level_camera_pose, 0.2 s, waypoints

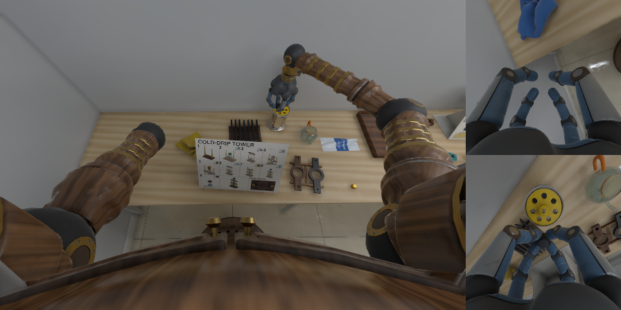R 242 737 665, 0 100 0, 1 0 -100, 19, tips 0 -19 177, 19 0 177, 0 20 177, -19 0 177. L -615 739 92, -32 87 36, 92 19 35, 38, tips 0 29 179, 29 0 179, 0 -29 179, -29 0 179. Base. Camera 951, 0 89 45, 100 0 0
R560684416500600500501500400019t500500500i500500500m500500500r500500500 L346685273468587536592519535038t500500500i500500500m500500500r500500500 B500500500

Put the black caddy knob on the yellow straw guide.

R563685419500600500500500400004t501516490i476501485m500477486r521498487 L346685273468588537592519534037
